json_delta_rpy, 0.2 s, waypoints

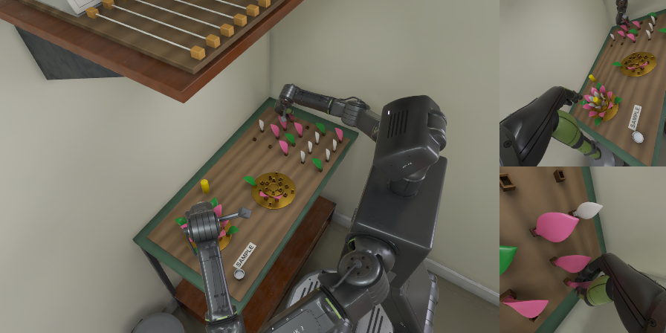R 522 -595 56, -37 -52 -77, 92 -6 -40, 4, tips 15 37 124, 24 55 126, 6 56 125, -10 40 61, -21 40 55. L 461 201 311, 0 0 -100, -70 72 0, 96, tips 15 12 123, 21 -106 124, 4 -106 125, -13 -107 122, -28 -104 102. Base. Camera 112 573 1192, 30 -55 -78, -90 -44 -4

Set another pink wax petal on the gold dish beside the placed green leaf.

{"right": {"position": {"x": 0.1, "y": 0.2, "z": 8.4}, "grip": 0.00, "thumb": {"thumb_x": 1.9, "thumb_y": 15.7, "thumb_z": -5.6}, "index": {"index_x": -1.7, "index_y": -8.2, "index_z": -3.0}, "middle": {"middle_x": -0.3, "middle_y": -5.8, "middle_z": -2.7}, "ring": {"ring_x": 0.0, "ring_y": 0.0, "ring_z": -3.0}, "little": {"little_x": 0.0, "little_y": 0.0, "little_z": -2.0}}, "left": {"thumb": {"thumb_x": 0.0, "thumb_y": -0.1, "thumb_z": 0.0}}, "base": {"forward": 0.0, "left": -0.2, "turn_left": 0.0}}
